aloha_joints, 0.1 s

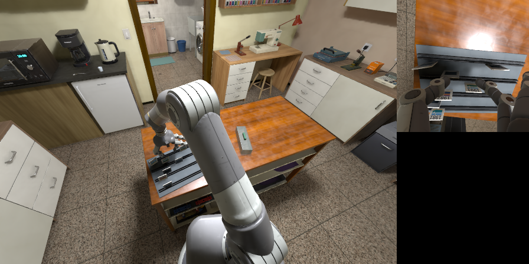R joints -32 39 0 96 -19 53 85, 558 295 96, 2 -6 -100, 45 -89 6, 57, tips 0 -41 176, 30 125 156, 0 39 178, -30 125 156. Torso joints 762. Camera 20 152 832, 68 -5 -73, -7 -100 0
[-0.560, 0.685, 0.007, 1.673, -0.337, 0.928, 1.483, 0.38, 0.000, -0.041, 0.176, 0.030, 0.125, 0.156, 0.000, 0.039, 0.178, -0.030, 0.125, 0.156, 0.762]

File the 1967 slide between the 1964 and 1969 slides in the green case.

[-0.609, 0.691, 0.003, 1.675, -0.331, 0.920, 1.543, 0.38, 0.000, -0.041, 0.176, 0.030, 0.126, 0.156, 0.000, 0.039, 0.178, -0.030, 0.126, 0.156, 0.762]
